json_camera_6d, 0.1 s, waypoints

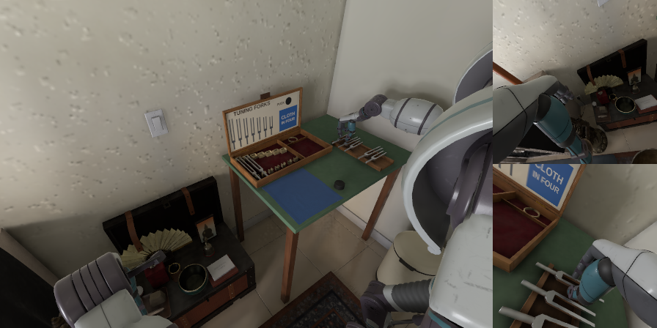R 552 -156 1320, 5 79 61, -50 -51 70, 5, tips 21 39 153, 24 76 154, 9 54 90. L -293 314 577, 5 79 61, 73 39 -56, 119, tips 21 13 152, 30 -130 154, 6 -130 154. Base. Camera 748, -5 -79 -61
{"right": {"position": [0.552, -0.156, 1.320], "rotation": [-0.864, 0.342, -0.370, -0.502, -0.509, 0.700], "gripper": 0.005, "thumb": [0.021, 0.039, 0.153], "index": [0.024, 0.076, 0.154], "middle": [0.009, 0.054, 0.090]}, "left": {"position": [-0.293, 0.314, 0.577], "rotation": [0.678, -0.477, 0.559, 0.733, 0.387, -0.559], "gripper": 0.119, "thumb": [0.021, 0.013, 0.152], "index": [0.030, -0.130, 0.154], "middle": [0.006, -0.130, 0.154]}, "base": [0.000, 0.000, 0.000]}

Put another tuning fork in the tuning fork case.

{"right": {"position": [0.552, -0.165, 1.312], "rotation": [-0.856, 0.346, -0.383, -0.514, -0.507, 0.692], "gripper": 0.000, "thumb": [0.023, 0.054, 0.148], "index": [0.025, 0.062, 0.150], "middle": [0.009, 0.054, 0.086]}, "left": {"position": [-0.293, 0.314, 0.577], "rotation": [0.678, -0.477, 0.559, 0.733, 0.387, -0.559], "gripper": 0.119, "thumb": [0.021, 0.013, 0.152], "index": [0.030, -0.130, 0.154], "middle": [0.006, -0.130, 0.154]}, "base": [0.000, 0.000, 0.000]}
